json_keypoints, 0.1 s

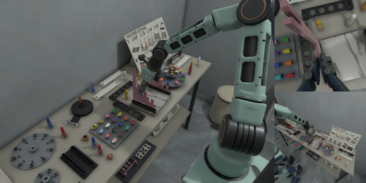R 527 -83 130, 33 7 -94, 21 -98 0, 4. Base. Camera -18 481 796, 54 -53 -65, -70 -71 0
{"arm": {"points": [487.9, -92.1, 243.5, 524.6, -71.8, 130.4, 529.5, -95.1, 130.4]}, "base": [0.0, 0.0, 0.000]}

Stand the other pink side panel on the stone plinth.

{"arm": {"points": [487.2, -91.8, 240.5, 524.2, -73.1, 127.4, 528.4, -92.6, 127.4]}}
